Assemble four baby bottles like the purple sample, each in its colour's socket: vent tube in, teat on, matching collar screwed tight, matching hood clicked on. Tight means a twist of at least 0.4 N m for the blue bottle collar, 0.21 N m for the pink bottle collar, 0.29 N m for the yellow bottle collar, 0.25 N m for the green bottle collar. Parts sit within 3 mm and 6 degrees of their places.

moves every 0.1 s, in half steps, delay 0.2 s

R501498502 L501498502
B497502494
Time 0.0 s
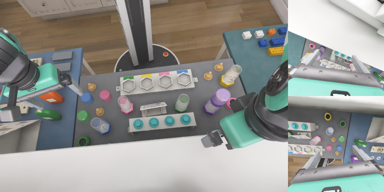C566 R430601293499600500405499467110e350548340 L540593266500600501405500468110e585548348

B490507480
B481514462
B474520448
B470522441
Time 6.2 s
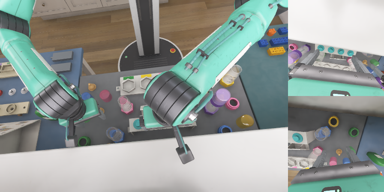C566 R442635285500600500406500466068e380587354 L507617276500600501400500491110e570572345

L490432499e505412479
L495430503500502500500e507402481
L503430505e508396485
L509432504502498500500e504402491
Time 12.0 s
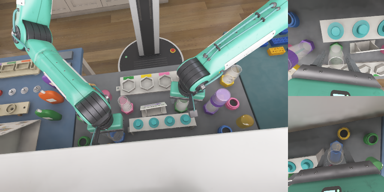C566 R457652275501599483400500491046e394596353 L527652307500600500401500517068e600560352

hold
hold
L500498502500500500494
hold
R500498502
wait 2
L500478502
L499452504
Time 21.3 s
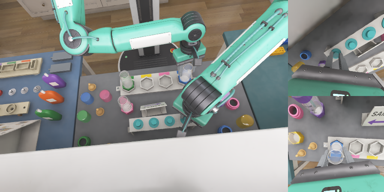C566 R533649338505599484404500471046e438597346 L527645288500600500423499564019e592557347

hold
hold
R498502501500500500517
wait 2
R500498502
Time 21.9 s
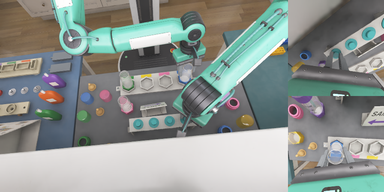C566 R533649338505599484404500470047e438597346 L527645288499600500423499564019e592557347

R500496502 L500490502
R500494502 L500476502
R498482501e500500500 L500452502
R498464501e501494496 L498426501
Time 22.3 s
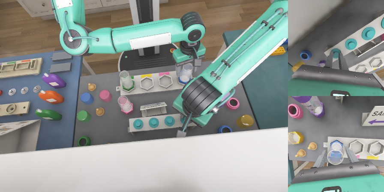C566 R533650338505599484404500471063e438597346 L527644288500600500423499564019e592557347

R496436501500498500500e501478486 L497406503500498500500
R494400500502496500500e502462474 L499396506500496500500
R468400488504494501500e479460470 L507392520500492500500e525442506
R428430467506490501500e437466474 L520392542500486500500e545440519
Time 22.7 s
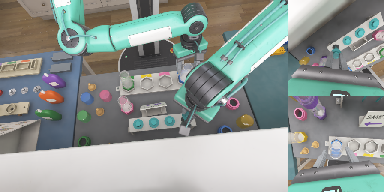C566 R533640338505599484405500470063e438595345 L527628288500600500423500563019e595549347

R397466451505488503505e401474483 L533416572500482500500e563452535
R382490445507486504500e388480492 L542454601502480500500e578474549
R380502443509484504500e388480501 L540484621502480499500e575490554
R381504441509484504500e391478506 L525496630502478499500e564496549
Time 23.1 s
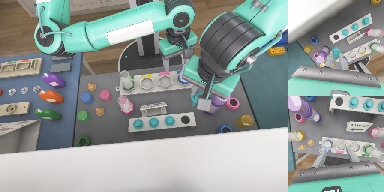C566 R517627331505599488407500462068e426588340 L533609299499600499416500555019e606537352

R382504443507484506500e399474509 L502502632502478500500e546500538
R380504445507486506500e405474515 L481508633502480500500e527506523
R380506443507486504500e413474519 L474518613502484500500e510512509
R380510443507486504500 L478534577502488500500
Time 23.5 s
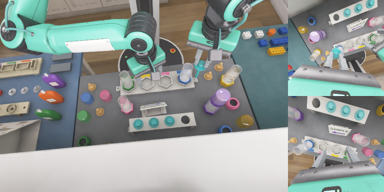C566 R491628319503600495413500451068e403583341 L537608326500600499409500541019e620535363

R401520452505488503500 L488536540
R436534469503492505500 L496518517502498500500
R470536486
R490518498
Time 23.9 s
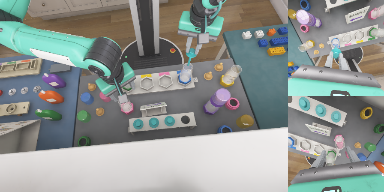C566 R468631308501600500417501444068e385578346 L533614340500600500406500534019e621538364

hold
hold
hold
hold
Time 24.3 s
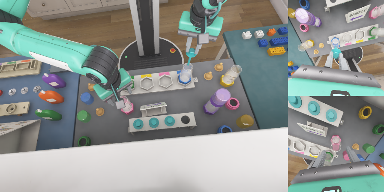C566 R466635307500600500418500443068e383579347 L533614340500600500406500534019e621538364

hold
R501498502
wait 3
R502516500 L502526500
R502534500 L504556501
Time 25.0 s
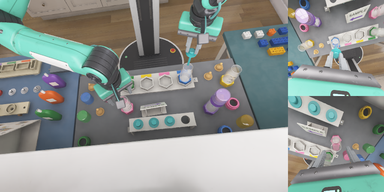C566 R466635307500600500418500443068e383579347 L533614340500600500406500534019e621538364

R501550502 L503576503
R500552502 L501576502
R500550500 L501564502e489532495
R500544502 L500546502e491522496
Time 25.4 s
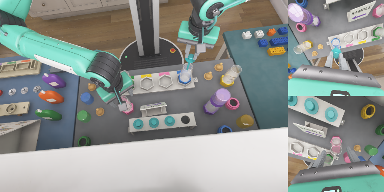C566 R467642307499600500418500443068e384581348 L534624340500600500406500534019e621544364

R500530502 L500530502e493514496
R500516502 L500518502
hold
hold
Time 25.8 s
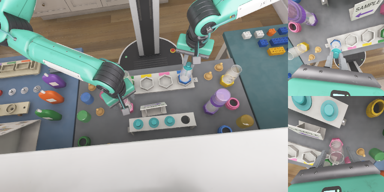C566 R466651307499600500418500443068e386585349 L534635340500600500406500534019e619549363

R500498502500500500473
hold
hold
hold
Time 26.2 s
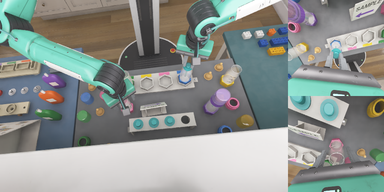C566 R467652307500600500418500443062e386585349 L534636340499600500406500534019e619550363

hold
hold
R500478502 L501500502500500500517
R500450502500498500500
R503412503e493474488 L500498502
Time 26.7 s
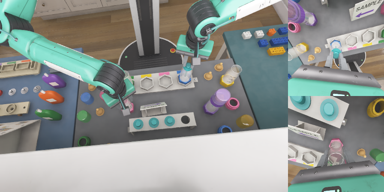C566 R466652307499600500418500443047e386585349 L534636340500600500406499534020e619550363

R508386508500498500500 L500492502
R526378521500498500500 L500474502498502500500
R547392535500496500500 L507460504498508500500
R573448554 L535462509500528500500
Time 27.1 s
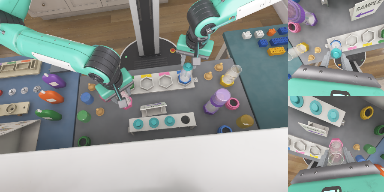C566 R468632308500600500419500442047e384580347 L534635340500600500406500535036e619550363

R593508567502496500500 L569480513500550500508
R603544573502496500500 L593516517500564500500e562484565
R603552573500496500500 L600550519500570498500e552496563
R599554572 L589576516500570498500
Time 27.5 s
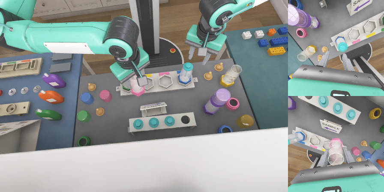C566 R484626319500600500420500440047e393578341 L544629342499600500418500558044e626545369

R594552569500496500500e589548506 L569588511500566498500
R577542556 L541582508498552500500
R553530542 L517564504498534500500
R527514523499500498500 L501534502499518498500
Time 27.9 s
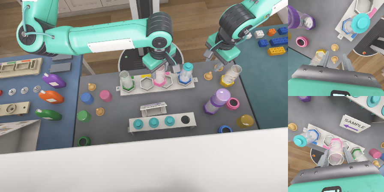C566 R506637333499600501422500437047e412587341 L561646344500600501455499589044e635546380

R506504508 L496510501
L498498501500500500500
hold
hold
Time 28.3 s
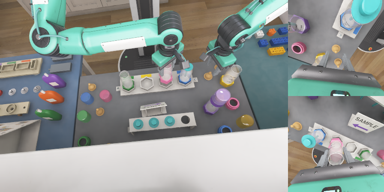C566 R511640337500600500422500437047e419590342 L562653345500600500466500594044e634550380

hold
hold
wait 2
R498514501 L500512502500500500497
R498530501500500498500 L501528504500500500496
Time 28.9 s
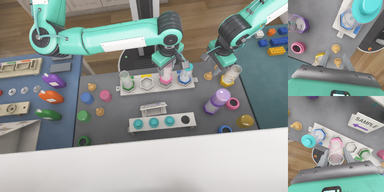C566 R511640337500600500422500437047e419590342 L562653345499600500466499594044e634550380

R498536501 L501542504
R498532501 L501546504500500500497e485520486
R498524501 L500542502
R500516502 L498536501498500500497
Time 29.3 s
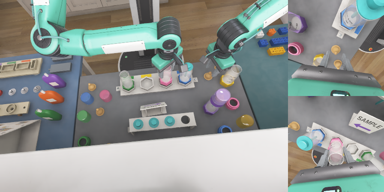C566 R511645337500600500422500437047e419592343 L563657345499600500466499594040e634553380

R500508502 L497524503
L500514502500500500497
hold
R498502501 L498500501500500500497
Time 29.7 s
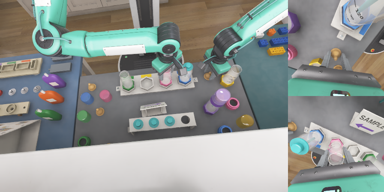C566 R511649337500600500422500437047e419593344 L563667345499600500466500594034e631557378

hold
hold
hold
R498502501500500500516
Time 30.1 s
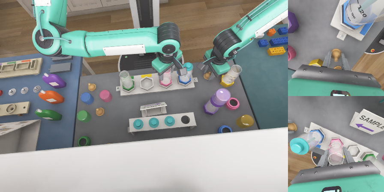C566 R511649337500600500422500437047e419593344 L563668345499600500466499594030e631557378

hold
hold
hold
R500496502 L500486502500498500497
R500494502 L500468502500496500496
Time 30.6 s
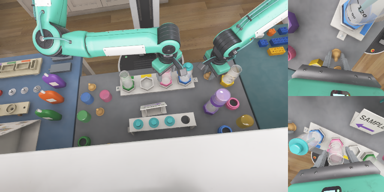C566 R511650337500600500422500437063e419594344 L563668345499600500466499594029e631557378

R500484502 L496440501500486500509
R498466501 L494410500500470500497
R496438501e501482488 L486390499500458500500e517454513
R496406499e502472482 L474384498500450500500e510454502
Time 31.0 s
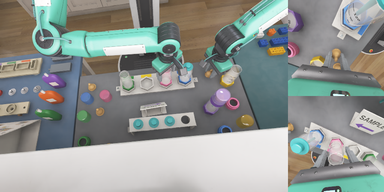C566 R511649337500600500422500437063e419593343 L563661345499600500461499592027e633554379

R491404477500502500500 L452392494500444500496e490464481
R483428438 L426410490500442500509
R472464406500504500475 L407426485502444500497
R468490389500504500500 L397436482502448500496
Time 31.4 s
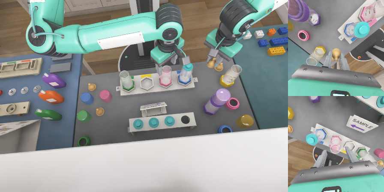C566 R510632335500600500422500438063e419587340 L557638344499600499431500573025e635545380

R468504383500504500500 L411458486500456500509
R468506383500504502500e498480491 L438494493500468500500
R469508385498504501500e506484491 L466514498500480502497
R469510385498504500500e513482491 L485510500500492502509
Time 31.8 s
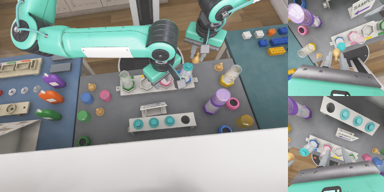C566 R505628316500600501420501440038e416580336 L540625341500600500411500545024e624544367

R474520405e518488492 L498502501500500500509
R484538442498502500500
R492538475 L500500502500500500500
R496520493
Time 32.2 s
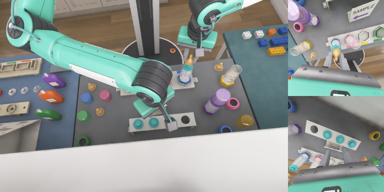C566 R498631289500600501419501442038e417576334 L534627340500600500406500534025e620546364

hold
hold
L498498501
hold
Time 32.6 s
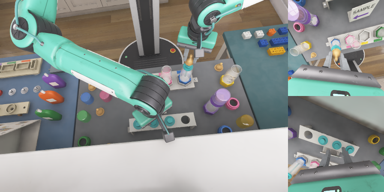C566 R497636285500600500418500442038e419577335 L534627340499600500406500534025e621546364

R498506500 L500506502
R497522497 L500522502498500500500
R496532499 L500532502e495514497
R498534500 L500534502e495514497
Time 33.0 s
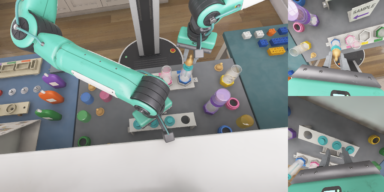C566 R497637285500600500418500442038e419578335 L534628340500600500406500534025e620546364

R498526500 L500528502e496516499
R500516502 L499520504e498512500
R499508504 L499516504500500500509
R500504502
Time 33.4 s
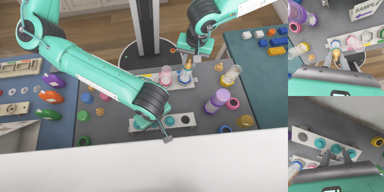C566 R496644284500600500418500442038e420580336 L534634340500600499406500534025e620549363

hold
L500510502500500500509
R500496502500500500477 L500498502500500500509
L499496504500500500509
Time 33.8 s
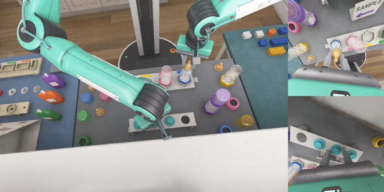C566 R496645284500600500418500442038e420581336 L534636340500600499406500534028e619550363

L498496501500500500509
L498498501500500500509
hold
L500498502500500500509
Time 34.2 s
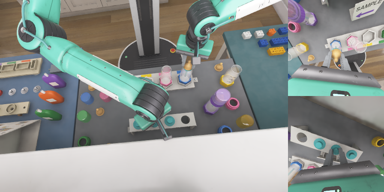C566 R496645284500600500418500442019e420581336 L534636340500600499406500534029e619550363

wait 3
L498498501500500500509
R497498503
hold
L500498502
hold
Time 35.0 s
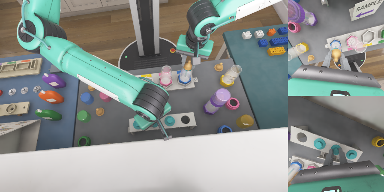C566 R496645284500600500418500442019e420581336 L534636340499600499406500534030e619550363

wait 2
R497484503 L500498502500500500514
R497466503
R500438502
R500416502 L498494501
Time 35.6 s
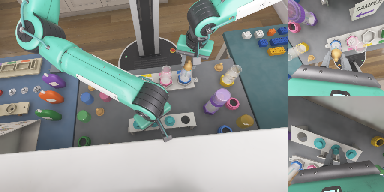C566 R496644285500600500418500442019e419580336 L534636340499600500406499534033e619550363

R498400501500502500500e493464486 L498478501
R492396508500504500500e489464487 L500458502
R480396530500506500500e473466491 L505428503498498500500
R465406557500508500500e453474498 L516410508500496500500
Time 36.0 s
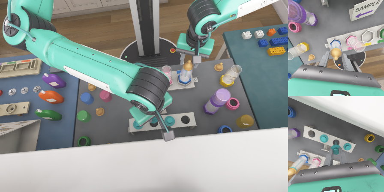C566 R496628285500600500418500443019e417574333 L534634340499600500406499534044e620550363

R448444584502510500500e427488511 L548436520500494500500
R435484603502510500500e411490519 L582480533500492498525
R430506612502510500500e408502528 L605512535500490498500
R432512615502510500500 L609524525500490500500
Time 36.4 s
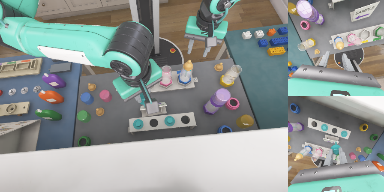C566 R488610298500600499414500448019e406568333 L541619343499600499405500531044e626541369

R429516616502510500500 L607528502502490500500
R431516610502510500500 L603528476502490499500
R442512591504508501500 L601530459500490498500e523500547
R459510566 L593534458500490498500e516498533
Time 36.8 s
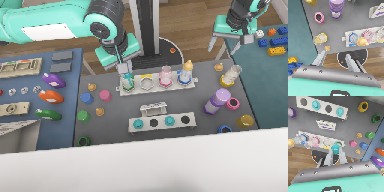C566 R474612322500600498411499455019e387570341 L564624345499600500403499524069e641542389

R480506538502502500500 L564542469
L533544486498496500500
L511528497
R498500501
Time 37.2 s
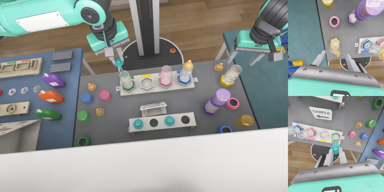C566 R467614334500600500409500458019e377572347 L581633337499600500402499518069e644542396

L498498501
hold
hold
hold
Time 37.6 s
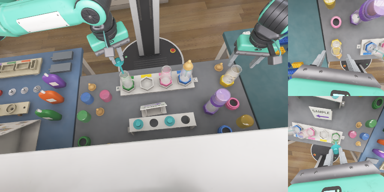C566 R467614334500600500409500458019e377572348 L582635337499600499402500517069e645544397

R500526500 L496516501
R502554500 L494534499
R501574502 L496548499
R502576500 L498552501
R500564502 L500552502
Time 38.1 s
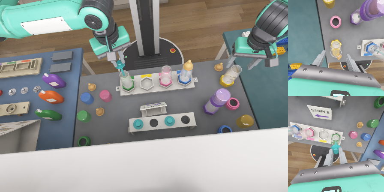C566 R467619334499600500409500457019e377574349 L581639337500600499402500518069e644545395

R500548502 L500544502e488514481
R498530501 L500528502e490508483
R498518501 L498514501500500500500e494506490
hold
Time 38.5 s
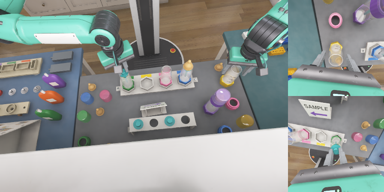C566 R467633334499600500409500457019e377580351 L581650337500600500402500517069e642550392

L500500502
L500498502500500500473
hold
hold
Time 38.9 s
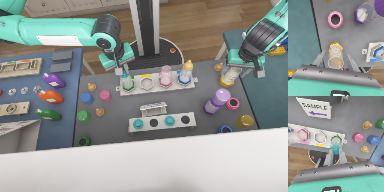C566 R467635334500600500409500457019e377581352 L581652337499600500402499517069e641550391

hold
hold
hold
R500502502500500500517 L498480501
L490460498500498500500
